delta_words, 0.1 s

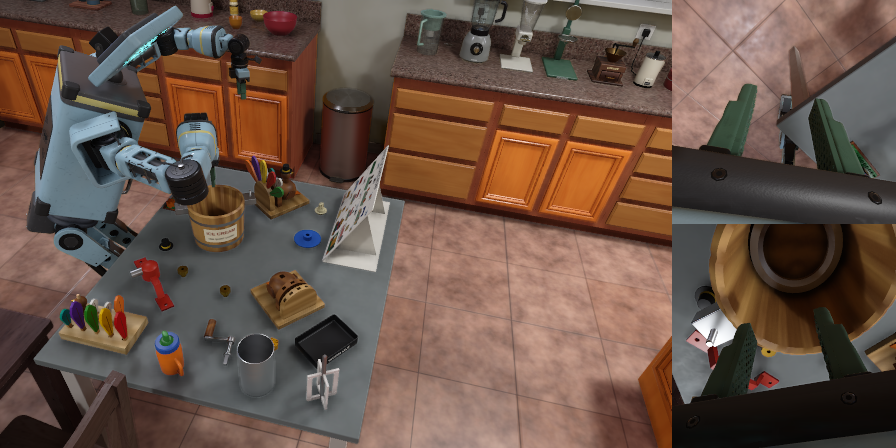R -380 969 1376, 4 99 -12, 100 -3 9, 48. L -341 918 1976, 0 100 0, 41 0 -91, 44. Base. Camera 1202, 4 63 78, 100 -7 0

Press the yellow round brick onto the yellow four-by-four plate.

R right 25 up 13 near 46 tipnear 1 ccw 4 L right 0 B500500500
